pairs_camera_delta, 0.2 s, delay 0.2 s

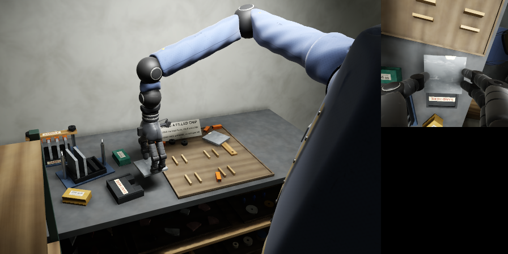R -153 129 1239, -5 89 45, 53 41 -74, 71, tips 0 -45 176, 15 48 178, -15 49 179. Camera 1654, 5 -88 -46

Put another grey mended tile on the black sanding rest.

position x=-67 y=+32 z=-30 rotation rx=-0.2 ry=-0.2 rz=+0.0 grip=-15 thumb thumb_x=+0 thumb_y=+30 thumb_z=-8 index index_x=+0 index_y=-26 index_z=-4 middle middle_x=+0 middle_y=-26 middle_z=-4
